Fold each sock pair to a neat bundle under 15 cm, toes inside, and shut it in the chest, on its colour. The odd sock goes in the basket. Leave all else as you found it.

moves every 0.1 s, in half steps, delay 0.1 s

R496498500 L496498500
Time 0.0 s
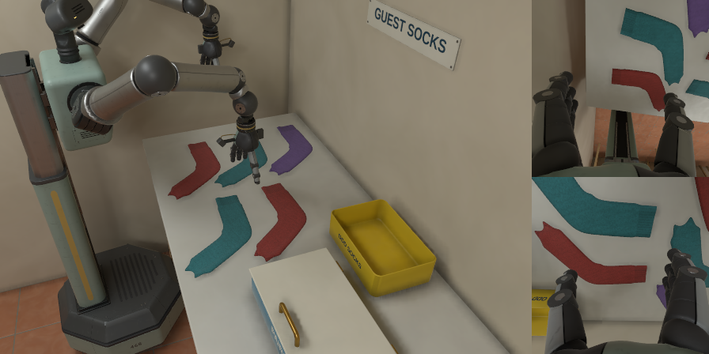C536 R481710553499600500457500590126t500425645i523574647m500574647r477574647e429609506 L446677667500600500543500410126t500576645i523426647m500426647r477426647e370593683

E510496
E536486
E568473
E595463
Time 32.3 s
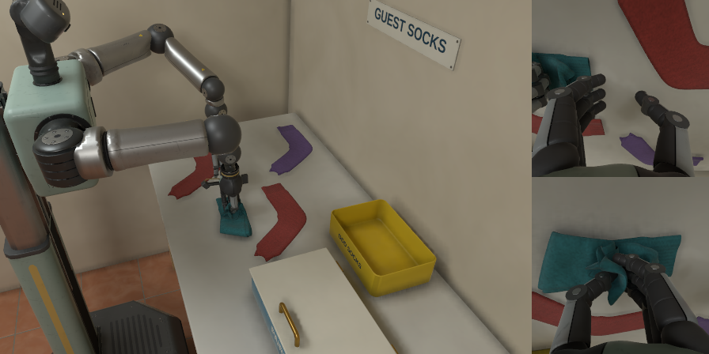C536 R467747546498600506472494596002t500488645i523499645m500507648r477499645e470635478 L455733587500600499472500596043t500531645i523470647m500470647r477471647e406627628

hold
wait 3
R497500501t500507497i500501500m500492497r500500499
R497500503t500500499i500510502m500501498r500509501
R496498505t500489500i500520502m500514499r500520502
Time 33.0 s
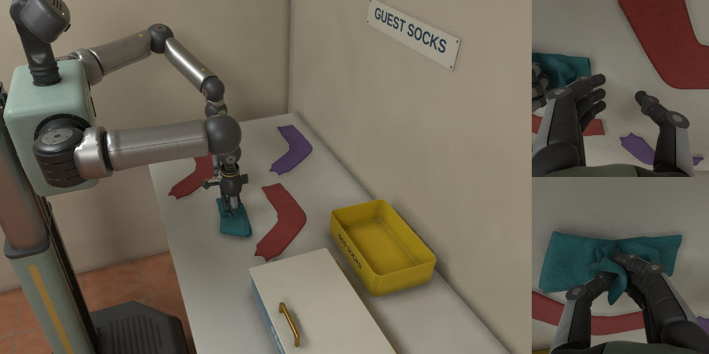C536 R467747546498600506472494596002t500488645i523499645m500507648r477499645e469635478 L455733586500600499472500596043t500531645i523470647m500470647r477471647e406627628

R496498505t500484500i500524501m500518498r500520501
R496498505t500484500i500520500m500518499r500520500
R496498505t500490500m500510499
R496498505
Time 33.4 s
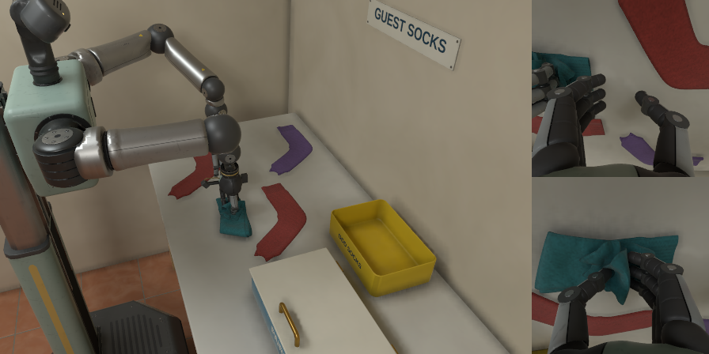C536 R467747547498600506472494596029t500476645i523521647m500523647r477520647e469635479 L455733586500600499472500596043t500531645i523470647m500470647r477471647e406627628

R497496503m500501500
R499480496
R502462484e503468486 L499500496
R505448462e507458464 L502504482
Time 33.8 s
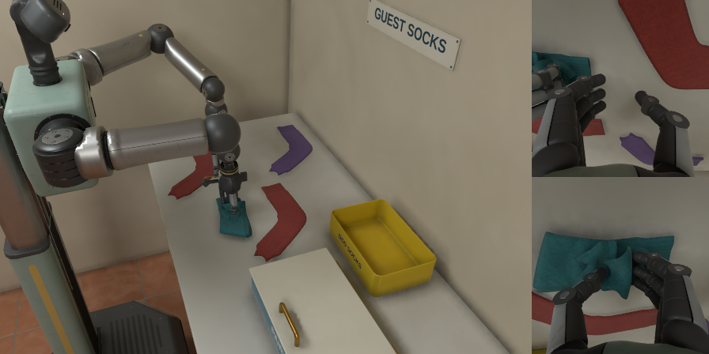C536 R466745548498600506472494596038t500471645i523527646m500527646r477527646e469634480 L455733586500600499472501596043t500531645i523470647m500470647r477471647e406627628

R508444437 L508510467
R509454412 L514516454498500499500
R510468397 L517518447496500499500
R509476393 L515520446496500499500
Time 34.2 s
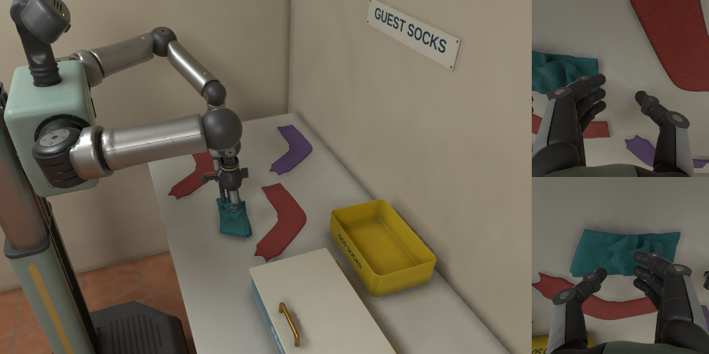C536 R468735536499600506472493596039t500471645i523527646m500527646r477527646e471625466 L457735581500600499472501596043t500531645i523470647m500470647r477471647e409629625

R509476393e494478404 L515520446497500497500
R506478402e489478413 L516522449497500497500
R505480417e486486427 L515522452496500499500
R503486439 L511524459496500499500
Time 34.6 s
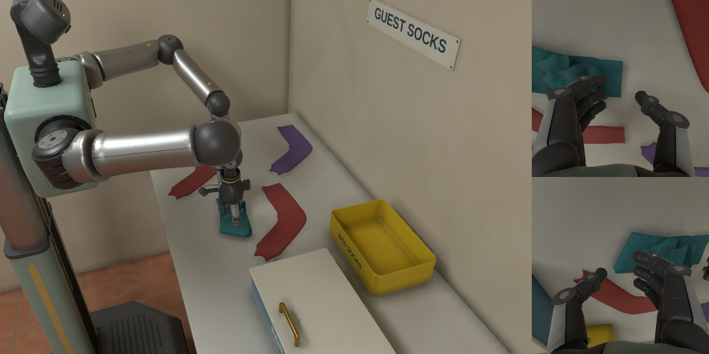C536 R470730513499600507472493596039t500471645i523527646m500527646r477527646e470620444 L461740569501600496472504596043t500531645i523470647m500470647r477471647e415634618

R503492463 L506528470
R500496481 L505532481498500499500
L502532488
L500526494
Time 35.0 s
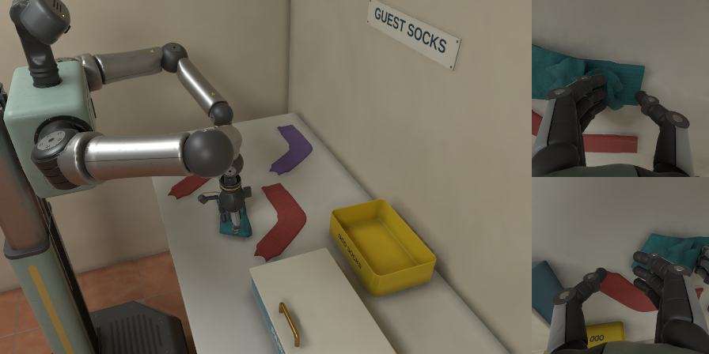C536 R471728504498600507472493596039t500471645i523527646m500527646r477527646e468619434 L464746562501600495472505596043t500531645i523470647m500470647r477471647e419639613

L499520496
hold
L496504499
hold
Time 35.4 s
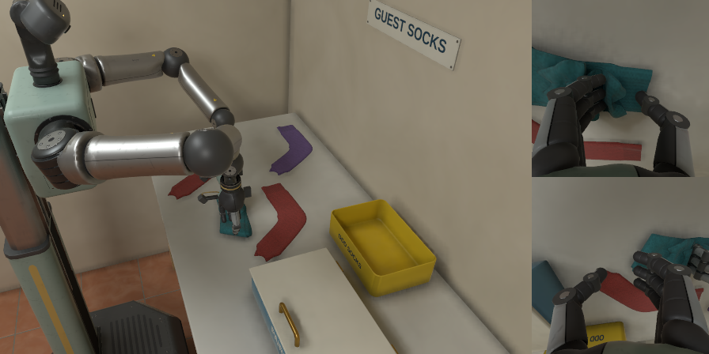C536 R471728504498600506472493596039t500471645i523527646m500527646r477527646e468619434 L464750561502600495472506596043t500532645i523471646m500471646r477471647e420642611

Lt500499500
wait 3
R497498501 Lr500499499
hold
hold
Lr500499500
Lr500500501
R499490496 L497504497t500496500i500503500m500503500r500502500
R498476487 Lt500495500i500505500m500505500r500504500
